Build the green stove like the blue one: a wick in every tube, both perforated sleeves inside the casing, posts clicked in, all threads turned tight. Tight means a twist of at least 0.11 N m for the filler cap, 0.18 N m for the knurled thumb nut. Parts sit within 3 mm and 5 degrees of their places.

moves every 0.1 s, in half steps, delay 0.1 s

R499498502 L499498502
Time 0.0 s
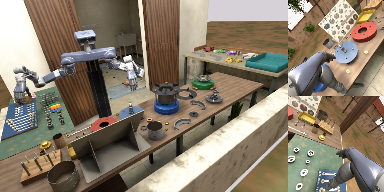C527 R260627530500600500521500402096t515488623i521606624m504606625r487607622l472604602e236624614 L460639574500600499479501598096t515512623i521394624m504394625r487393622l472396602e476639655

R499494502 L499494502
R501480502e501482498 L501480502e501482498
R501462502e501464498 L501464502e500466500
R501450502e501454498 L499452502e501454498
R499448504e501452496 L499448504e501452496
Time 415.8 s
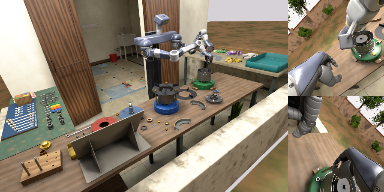C527 R661634671506600497589494455000t515537624i516557625m506545563r490543556l478541551e565600648 L669617708500600500453500588016t515475624i515432626m506456575r490460566l478461560e644621782

R470510513
R465514514501500502500
R470514511501500502500
R481508507
R489502503
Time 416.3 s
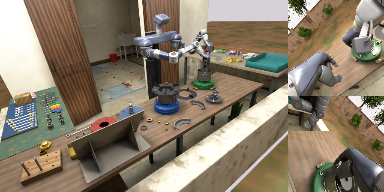C527 R655637674505600499589495455000t515537624i516557625m506545563r490543556l478541551e563604645 L669617708500600500453500588016t515475624i515432626m506456575r490460566l478461560e644621782

hold
hold
hold
hold
hold
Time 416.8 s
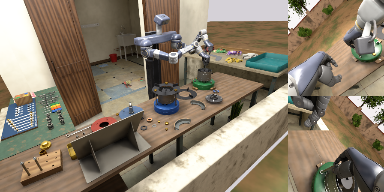C527 R654638674504600499589496455000t515537624i516557625m506545563r490543556l478541551e562604645 L669617708500600500453500588016t515475624i515432626m506456575r490460566l478461560e644621782

Rt502510497
hold
hold
R498504499
R501508498
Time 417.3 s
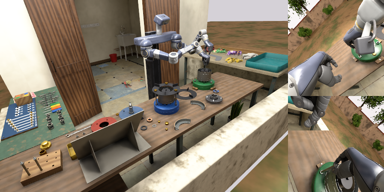C527 R654638674504600499589496455000t515537624i516557625m506545563r490543556l478541551e562604645 L669617708500600500453500588016t515475624i515432626m506456575r490460566l478461560e644621782

R501512496
R499510498
R499508498
R499506498
hold
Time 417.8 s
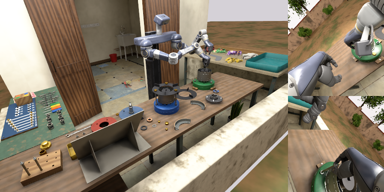C527 R655641673504600499589496455000t515537624i516557625m506545563r490543556l478541551e562606645 L669617708500600500453500588016t515475624i515432626m506456575r490460566l478461560e644621782

R496500499
hold
hold
R498504501
R498510501
R495514503
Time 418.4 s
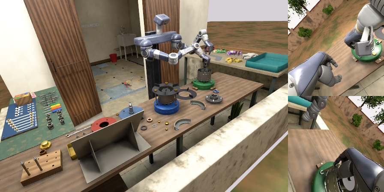C527 R655642673504600499589496455000t515537624i516557625m506545563r490543556l478541551e562607645 L669617708500600500453500588016t515475624i515432626m506456575r490460566l478461560e644621782

R495512503
hold
R498500501
hold
hold
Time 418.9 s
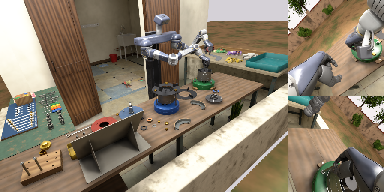C527 R655645673504600499589496455000t515537624i516557625m506545563r490543556l478541551e562608645 L669617708500600500453500588016t515475624i515432626m506456575r490460566l478461560e644621782

hold
Rt501505499i501494498
Rt500501500i500499500
Rt500499500i500502500
Rt500498500i500503500
Rt500496500i499503500
Rt500494500i499505500m500500502r500499502l500499501
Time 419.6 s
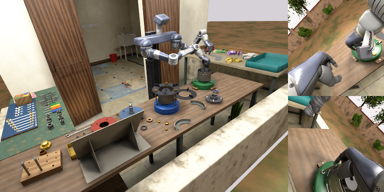C527 R655644673504600499589496455004t515534625i516561625m506545563r490543556l478541551e562608645 L669617708500600500453500588016t515475624i515432626m506456575r490460566l478461560e644621782

Ri499503500m500499505r500496504l501497503
Ri500502500m500499504r500499505l500498505
Rm500499507r500499503
Rr500501504l500500502
R496494499m500500505l501500502
